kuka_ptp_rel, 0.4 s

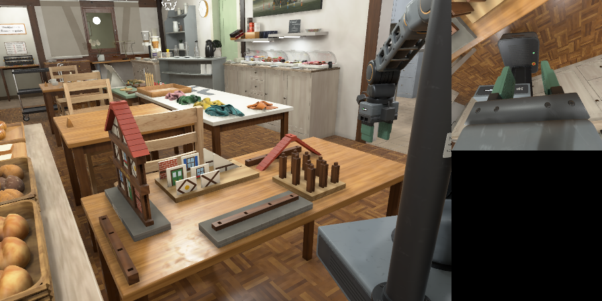R joints 15 10 116 0 55 -22, 428 -101 225, -1 -1 -100, 12 -99 0, 49. Torso joints 463. Base. Camera -402 496 521, 93 -16 -33, -18 -98 -4

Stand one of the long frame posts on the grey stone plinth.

PTP_REL {A1 -12.53, A2 8.58, A3 -5.29, A4 0.57, A5 -3.30, A6 4.28}
GRIP(40.4)
